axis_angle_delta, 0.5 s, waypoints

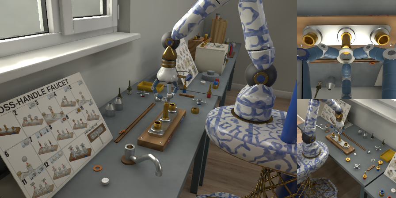R 413 48 142, 1 0 -100, 51 86 1, 30, tips 0 -24 133, 19 11 132, -19 11 132. Base. Camera 127 1008 556, 33 -86 -38, -93 -37 5

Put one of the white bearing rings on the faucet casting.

position: -0.5 0.1 -2.9; gripper: 1.5; thumb: 0.0 0.6 -0.3; index: -0.7 -0.5 -0.4; middle: 0.6 -0.6 -0.4
base: 0.0 0.0 0.0
